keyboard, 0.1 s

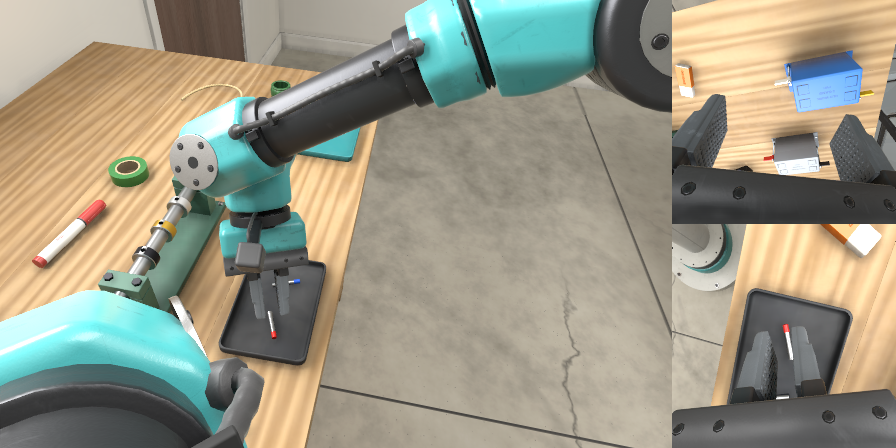R -56 461 324, 11 87 -48, -97 0 -23, 17. L -133 340 22, 0 100 0, -54 0 -84, 94. Camera 516, 4 71 71, 100 -5 0

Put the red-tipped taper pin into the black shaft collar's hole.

R> f6 w1
